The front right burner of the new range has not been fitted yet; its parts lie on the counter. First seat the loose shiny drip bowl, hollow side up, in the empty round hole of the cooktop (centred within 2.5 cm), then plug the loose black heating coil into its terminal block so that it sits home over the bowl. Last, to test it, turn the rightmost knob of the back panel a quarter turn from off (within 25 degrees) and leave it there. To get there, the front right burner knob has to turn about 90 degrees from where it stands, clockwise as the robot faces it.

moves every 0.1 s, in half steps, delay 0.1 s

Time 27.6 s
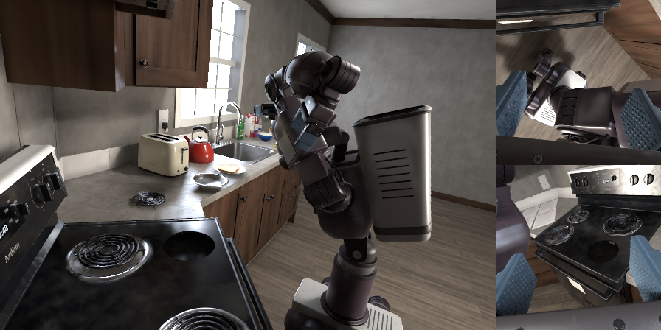C517 R523532561453507412413514548094e570605637 L536536435467590528499470595094e529505505

hold
R504490498e510484506 L504494498
R510472494502500502500e530456509 L510478496502500502500e530474499
R514450493502500504500e548430506 L514458493502500504500e548458498
R516438493502500504500e556420502 L514444493e550454500
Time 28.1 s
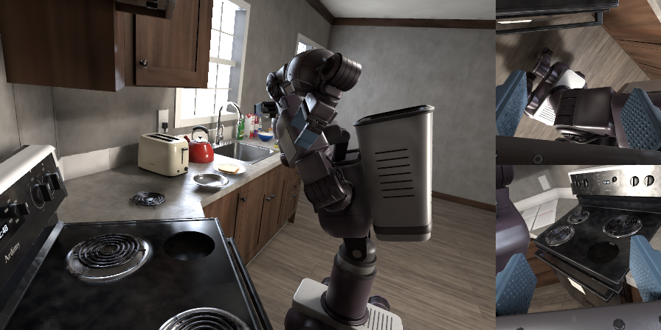C517 R524529560453507412413513548094e572601638 L537533435467590529499469595094e531503505

R506442498e552424498 L516440491500500504500e544454496
R490456504e546434494 L524440487504500506500e549444482
R486466509498500496500e542444492 L535442481506500510500e557434472
R492476504e542454492 L539454479506500510500e551438476
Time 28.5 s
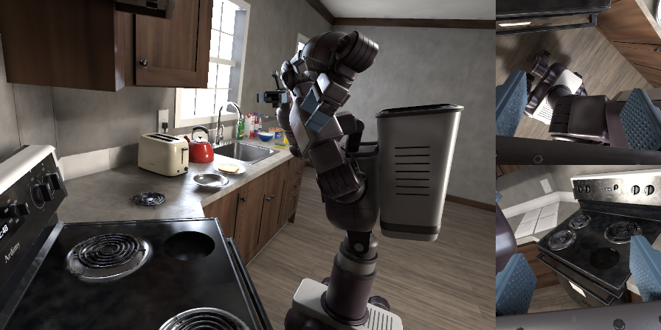C517 R524518560452507412413512548094e582586638 L542521433463588531500467594094e541493503

R492494504498500498500e532474497 L524478487502500506500e528466489
R486508507
hold
hold
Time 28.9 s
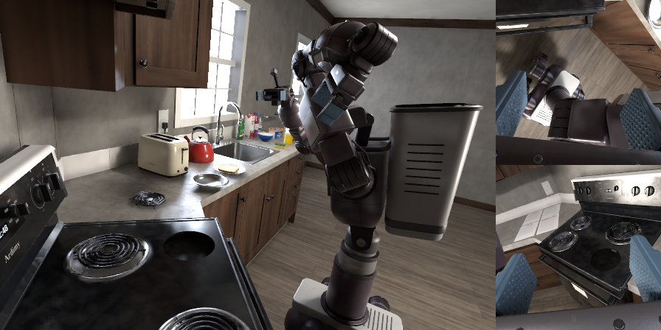C517 R522517562453506412413514548094e588581637 L545517431461586532501466594094e548485500

hold
hold
hold
R496504502500500498500 L494502502498500500500
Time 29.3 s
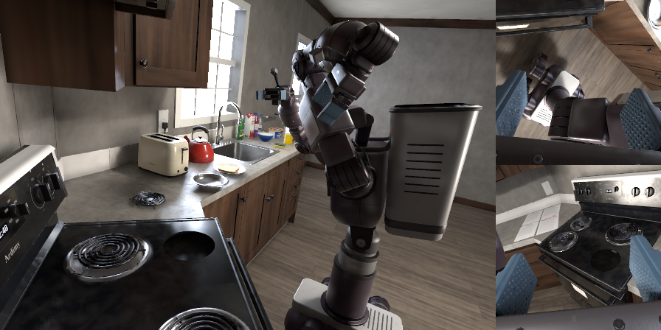C517 R523516561453506412413513548094e588580637 L546516430460586532501465594094e548485500

L500500496496498500500
R506496498 L506498488494498502500e488502498
L503500486492496500500e484504495
L499502484488496500500e480506495
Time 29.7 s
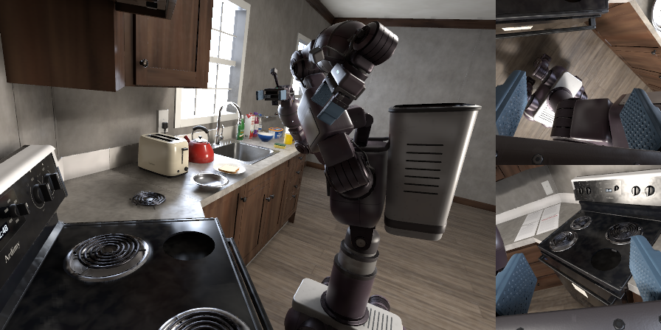C517 R523516561453507412413514548094e589580637 L546516429459587528500469595094e546486499

L501502482486494501500e478508497
L507500478484494501500e474508493
L511500474480492501500e470512493
L509500472478492499500e466514491
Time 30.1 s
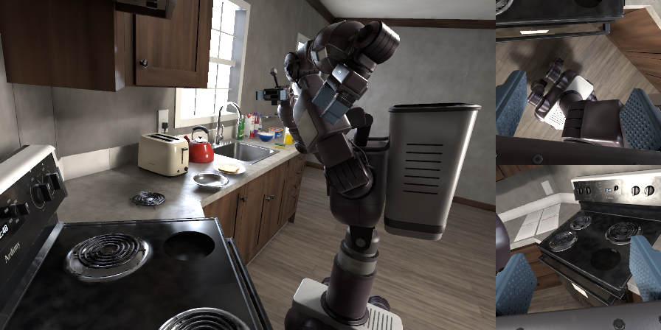C517 R523516561453507412413514548094e589580637 L547517424458589517496480598094e541487498

L511500474476490499500e462516491
L517498473476490497500e458518490
R502498498 L523496473474488497500e458520490
L523496477472488495500e458524490
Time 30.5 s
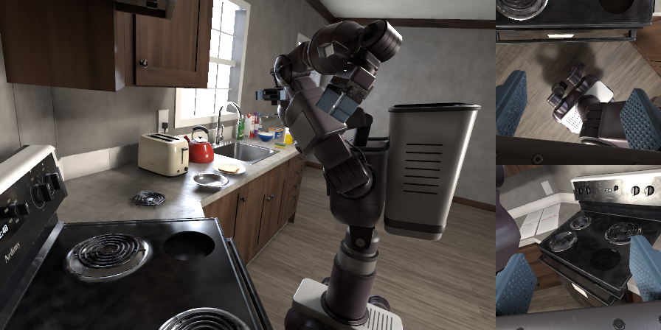C517 R523516561453507412413514548094e589580637 L550516419459591498489497599094e533491496

L525494483472488493500e454526490
L530494487474486491500e450530488
L536492491474484491500e451530482
L536492499472484491500e449536486
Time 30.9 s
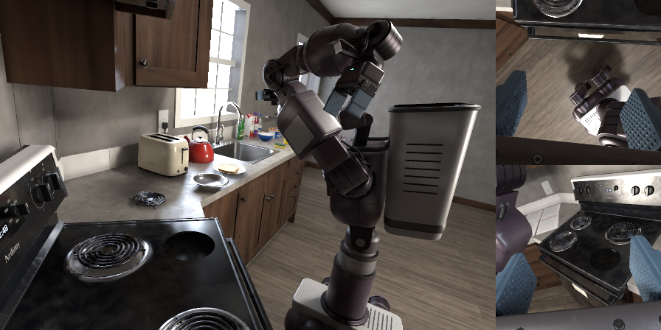C517 R523516561453507412413514548094e589580637 L556515416465591477480517597094e524496494

L536490507472484489500e451536482
L536490511472484487500e449540482
L539490515470482487500e449542478
L539488521467482485500e447546480
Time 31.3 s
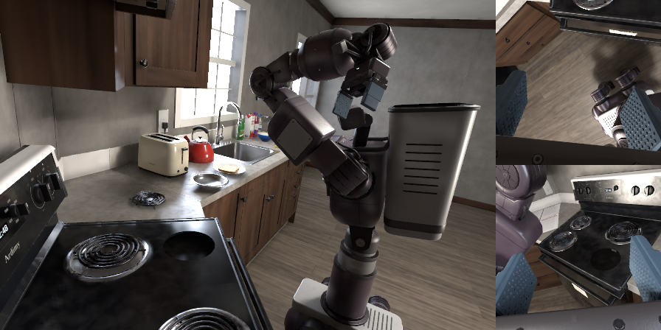C517 R523516561453507412413514548094e588580637 L564513418475586455472538588094e514504490

L537486531465482483500e449550478
L535486537465480479500e449554472
L534488541465480479500e445558470
L532488547463478477500e451558466
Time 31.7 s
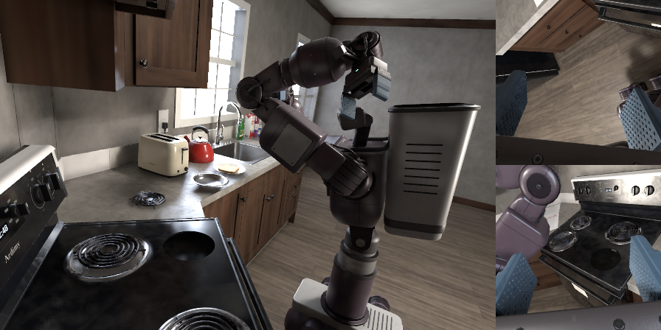C517 R523516561453507412413514548094e588580637 L570510424491576436468559574094e506512487

L528488555463478475500e453562466
L524490563461478471500e453566462
L519492569461476469500e454570460
L513498574461474467500e456574456
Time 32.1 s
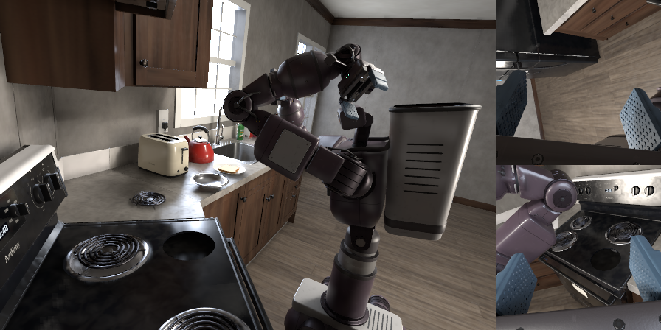C517 R523516561453507412413514548094e589580637 L576508437517552416472584547094e494528479

L507502580461474467500e460572451
L503508584459472465500e466574447
L497514586459472464500e468576443
L489522588459470462500e474578439
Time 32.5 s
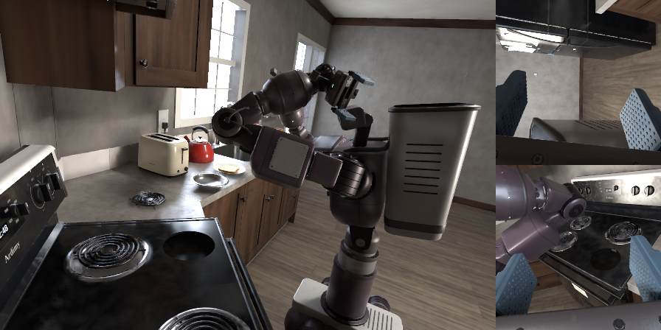C517 R523516561453507412413514548094e588580637 L577509453542520411488598517094e487543469

L483530591461468461500e478578437
L479538591461466463500e482576433
L475546593461462465500e487570430
L469552595463460467500e493558428
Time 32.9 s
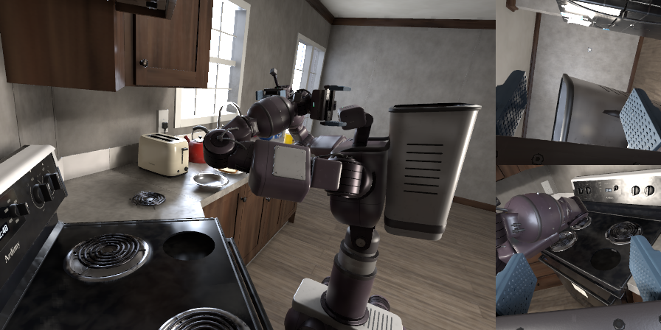C517 R523516561453507412413514548094e589580637 L573516472561482423514598489094e484558456

L462556601467456473500e497542428
L448560612473450485500e501516430
L431562629478442501500e504490436
L411558637479438515500e506470446
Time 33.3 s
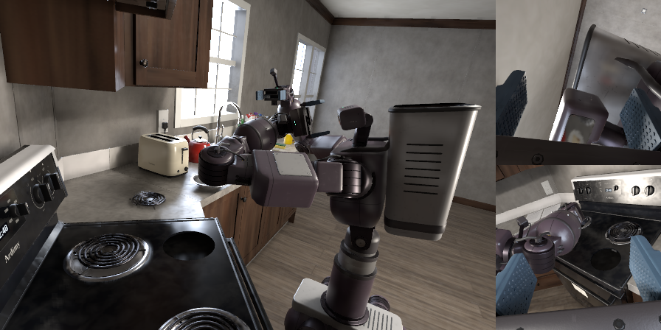C517 R523516561453507412413514548094e588580637 L565527490576461448531592478094e483563446

L399548640473438525500e507464460
L389544646459434526500e505474474
L382546656443428516500e503494484
L378552657430428501500e500516492
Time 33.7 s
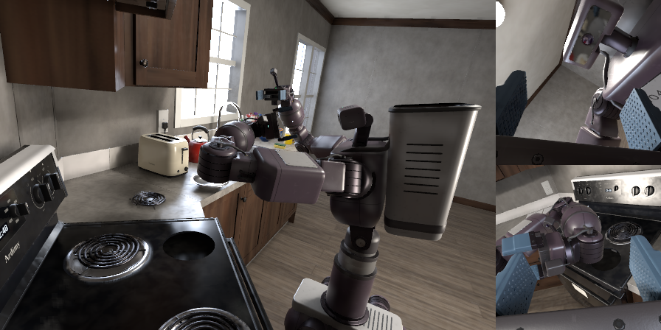C517 R523516561453507412413514548094e589580637 L545537519594468494529591469094e485558437

L383554642427434485500e500530500
L389556626429442475500e498538504
L390562612433444466500e500542504
L386570600436446460500e500546504
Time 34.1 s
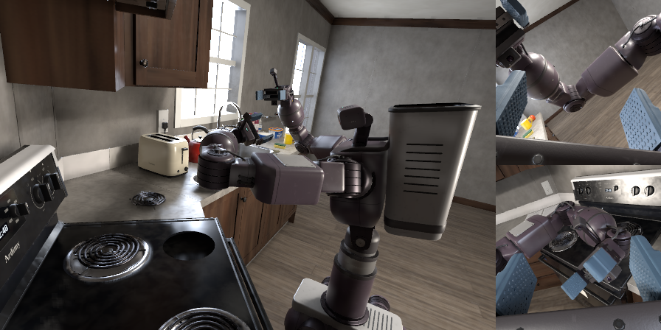C517 R523516561453507412413514548094e589580637 L519551549578470554560560447094e484565437

L383580588440446454500e502546504
L381586576442448450500e502546504
L378592563446448446500e504546504
L376598549452448446500e504546504
